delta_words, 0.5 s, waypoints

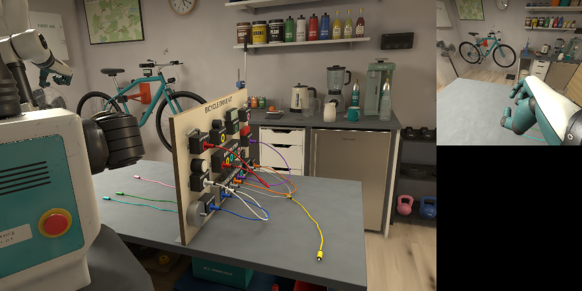R -584 80 1097, -47 79 39, 48 -14 87, 11, tips 18 28 106, 18 66 107, 7 43 74, -10 40 66, -21 39 60. Base. Camera 560, -2 29 96, 100 5 0

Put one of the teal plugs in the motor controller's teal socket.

R right 60 down 172 away 43 tipnear 5 ccw 2 tipright 1 open 1t500500500i500500500m500500500r500500500l500500500 B500500500
